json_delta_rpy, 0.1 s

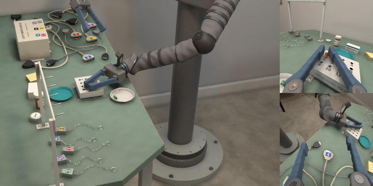R 453 -241 147, 14 77 -62, 92 13 38, 124. L 718 -31 60, 99 -14 -1, -14 -99 -1, 12. Camera 1866 1102 1128, -66 -50 -57, -62 79 3

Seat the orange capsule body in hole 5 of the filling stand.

{}
